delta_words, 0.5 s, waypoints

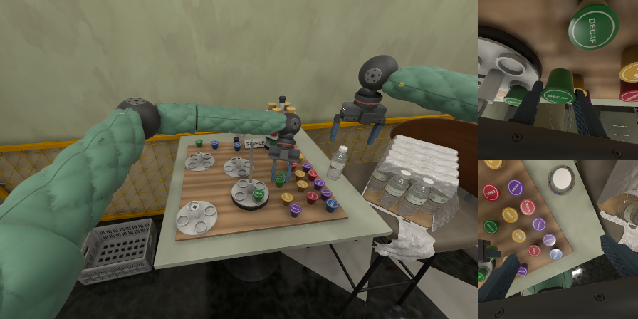R 375 328 556, 0 100 0, 99 0 -14, 110. L 152 490 538, -15 83 -54, 96 0 -27, 41. Base. Camera 569, 0 59 81, 100 0 0

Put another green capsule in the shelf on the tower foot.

R away 1 tipaway 0 L left 59 up 18 away 11 cw 2 close 3 B500500500
